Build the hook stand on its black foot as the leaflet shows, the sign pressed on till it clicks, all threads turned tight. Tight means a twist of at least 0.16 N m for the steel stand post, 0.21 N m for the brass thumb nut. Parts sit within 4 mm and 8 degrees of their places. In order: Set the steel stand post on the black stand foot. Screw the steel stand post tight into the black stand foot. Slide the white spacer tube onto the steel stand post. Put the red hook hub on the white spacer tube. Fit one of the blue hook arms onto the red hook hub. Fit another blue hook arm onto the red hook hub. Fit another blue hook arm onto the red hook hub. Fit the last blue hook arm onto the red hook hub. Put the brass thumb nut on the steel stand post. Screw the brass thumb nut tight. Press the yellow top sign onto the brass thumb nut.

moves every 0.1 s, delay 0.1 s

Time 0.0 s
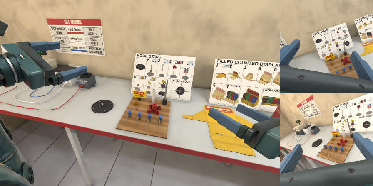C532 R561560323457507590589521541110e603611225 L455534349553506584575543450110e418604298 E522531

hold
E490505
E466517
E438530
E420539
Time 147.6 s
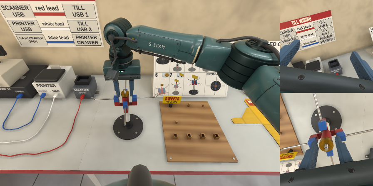C543 R489589342499600499401498483037e559541312 L414529323518506598588544481110e398599261 E500542

R500500500500499500500
R500500500500500500463
hold
hold
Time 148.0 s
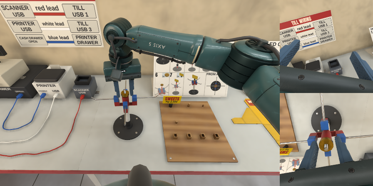C543 R489589342499600499402498481035e559541312 L414529323518506598588544481110e398599261 E500542

hold
R500500500500508500500
R500500500500527500500
R500500500500544500500
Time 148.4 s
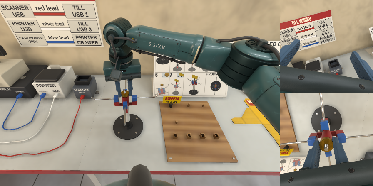C543 R490589342499600499400499491027e559541312 L414529323518506598588544481110e398599261 E500542

R500500500500551499500
R500500500500551499500
R500500500500551499500
R500500500500552499500
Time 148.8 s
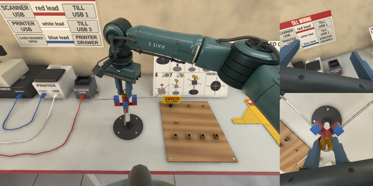C543 R489589342499600498420500560027e559541312 L414529323518506598588543481110e398599261 E500542

R501500499500552499500
R501500499500552499500
R501500499500551499500
R501500499500551499500
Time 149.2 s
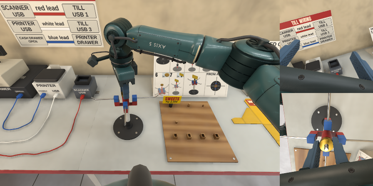C543 R489589342498600499485501599027e559541312 L414529323518506598588543481110e398599261 E500542

R501500499499551499500
R501500499499552499500
R501500499499552499500
R501500498499552499500
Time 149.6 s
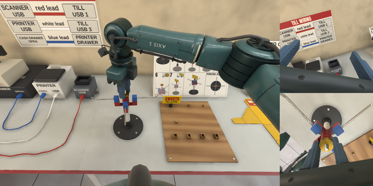C543 R489589342498600499558502582027e559540312 L414529323518506598588543481110e398599261 E500542

R500500498499551499500
R500500498499551499500
R500500498499552499500
R500500498499552499500
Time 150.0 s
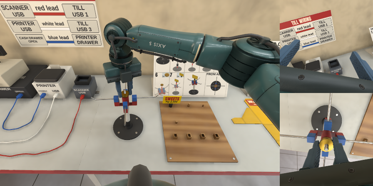C543 R489589342498600499596502528027e559540312 L414529323518507598588543481110e398599261 E500542

R500500498499551499500e499504500
R500500498499551499500
R500500498499551499500
R499500498499551499500
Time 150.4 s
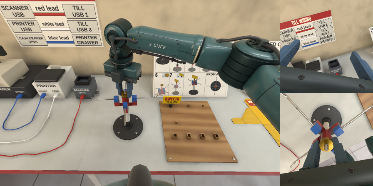C543 R490590342498600499588501453027e559541312 L414530323518507598588544481110e398600261 E500542

R499500498499551499500
R499500498499543499500
R499500498499524499500
hold
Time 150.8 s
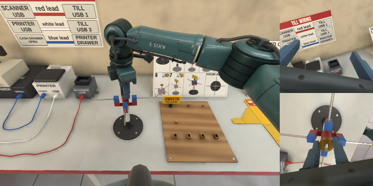C543 R490590342499600499535500406027e559541312 L414530323518506598588544481110e398600261 E500542

hold
R499500498499510500500
R499500498499518500500
R499500499499514500500
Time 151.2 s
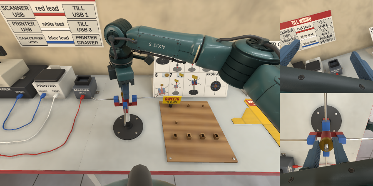C543 R490590342499600499524499403027e559541312 L414530323518506598588544481110e398600261 E500542

hold
hold
R499500499499503500500
R499500499499505500500
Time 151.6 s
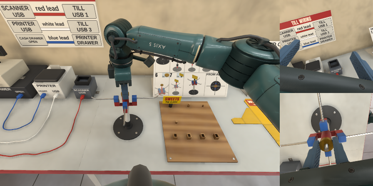C543 R490590342499600499512499401027e559541312 L414530323518506598588544481110e398600261 E500542

R499500499499504500500
hold
hold
R499500499499501500514
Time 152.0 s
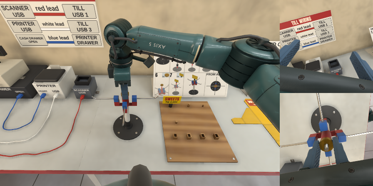C543 R490590342499600499508499400027e559541312 L414530323518506598588544481110e398600261 E500542

hold
hold
R500500500500500500500
hold
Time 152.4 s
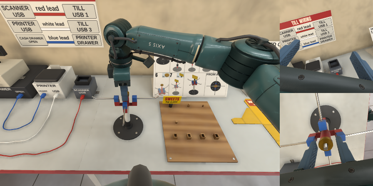C543 R489590342499600498507498400041e559541312 L414530323518506598588544481110e398600261 E500542

hold
R500490500500500500540
R502480501500499499540
R510473506502494498540
R520473512505488496540
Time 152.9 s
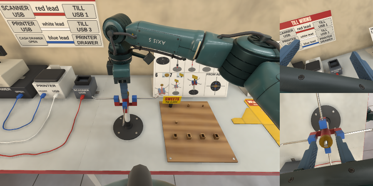C543 R490584342500600498509498400041e559537312 L414530323518506598588544481110e398600261 E500542

R533486518508480493540
R542503523510473490540
R546512525510470489540
R545513525510471490540
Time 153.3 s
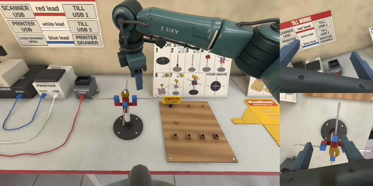C543 R505580351509599513541508409071e570534311 L414530323518506598588543481110e398600261 E500542

R545515525511470490535
R543518524511470489500
R540523523511470489500
R537528522511471490500
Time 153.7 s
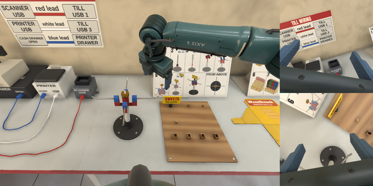C543 R524588361513593534577512438107e586536308 L414530323518506598588544481110e398600261 E500542

R534534520510471490500
R530537518510472490500
R524539515509475492500
R519537512508479493500e519514490
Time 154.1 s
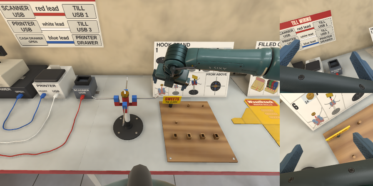C543 R538602370508584553597506477110e599543302 L414530323518506598588543481110e398600261 E500542

R514530508506484495500
R509521505504490497500
R505511503502495498500
hold
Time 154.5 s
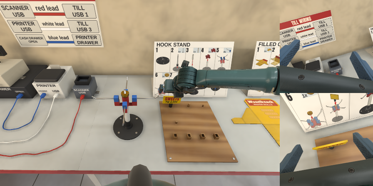C543 R544614374501579561600500498110e603547300 L414530323518506598588544481110e398600261 E500542

R499500500
hold
hold
hold
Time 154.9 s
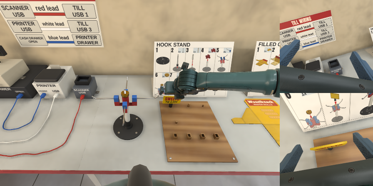C543 R544614374501579561600500498110e603547300 L414530323518506598588544481110e398600261 E500542

R501507502501500501494
R501516505501499502500
R501523504
R499524501
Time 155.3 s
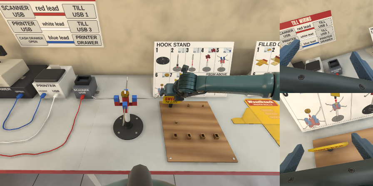C543 R544620375499579562600501499104e602551300 L414530323518506598588544481110e398600261 E500542

R499520499
R500513500
hold
R500502500
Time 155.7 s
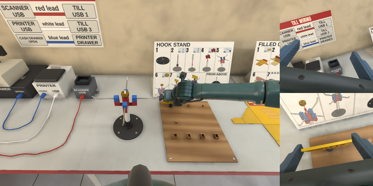C543 R544626375500579562600501499104e601554301 L414530323518506598588544481110e398600261 E500542

R500500500
R500500500500500500460
R500500500500500500460
R500500500500500500460
R500500500500500500460
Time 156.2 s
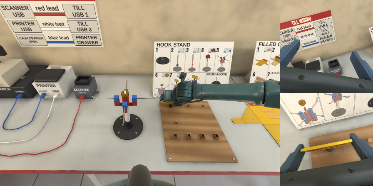C543 R544626375499579562600501499090e601555301 L414530323518506598588544481110e398600261 E500542

R500500500500500500490
R500500500500500500490
R500500500500500500490
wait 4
R500490500e502491500
R500479500e503485500
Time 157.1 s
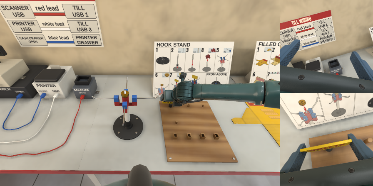C543 R544625375499579562600501499089e601553301 L414529323518506598588544481110e398599261 E500542

R499467499e506481498
R496459497e505480498
R491454493e502476498
R485453490
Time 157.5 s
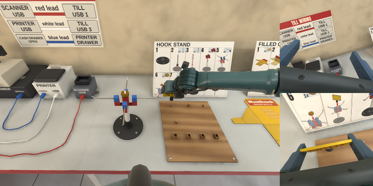C543 R542609373499579562600502499089e603545300 L414530323518506598588544481110e398600261 E500542

R479456486
R473461482
R469464479
R467468478e480480508
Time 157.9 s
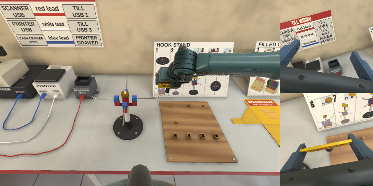C543 R531591366499579562600501500089e600536302 L414530323518506598588543481110e398600261 E500542

R465471477
R464472476
R463473475
R462475475
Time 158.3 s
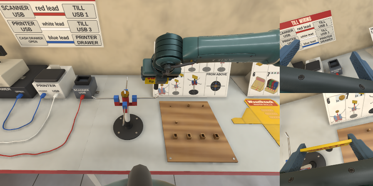C543 R516579355499579561600501500089e589528305 L414530323518506598588544481110e398600261 E500542

R461477474500500499500
R461480474e463482505
R462485475
R465491477
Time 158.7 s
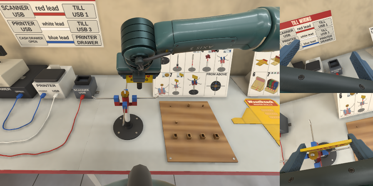C543 R499570344500579561600500500089e574521308 L414529323518506598588544481110e398599261 E500542

R473497482
R482500488
R490501494
hold
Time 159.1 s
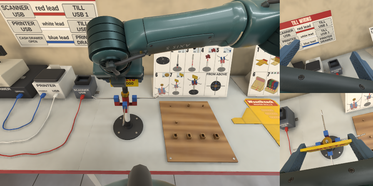C543 R490569338500579561600500500089e565520308 L414529323518506598588543481110e398599261 E500542

hold
R501500500
R501500501
R500501509
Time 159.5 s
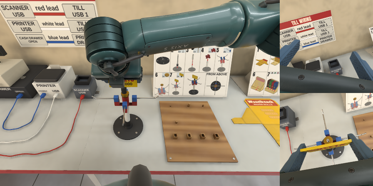C543 R490569338500579561600500500089e565520308 L414529323518506598588544481110e398599261 E500542

R500502518499500500500
R500506517
R500509511
R500509504
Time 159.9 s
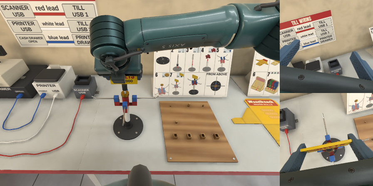C543 R490571344500580560600500500089e565522309 L414529323518506598588543481110e398599261 E500542

R499508501
hold
hold
hold
R500503500
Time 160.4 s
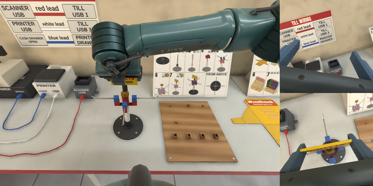C543 R490573345500579561600500500089e565523309 L414529323518506598588544481110e398599261 E500542

R499501500
R498499500
R498498501
R499498501
hold
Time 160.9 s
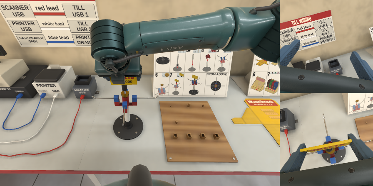C543 R490572345500580560600500500089e565523309 L414529323518506598588543481110e398599261 E500542

hold
R500501500
R500503500
R500505499
R500504499
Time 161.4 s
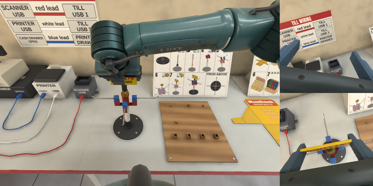C543 R489573345500580560600500500089e565524309 L414529323518506598588544481110e398599261 E500542

R500502500
hold
hold
R500503500
R500506500
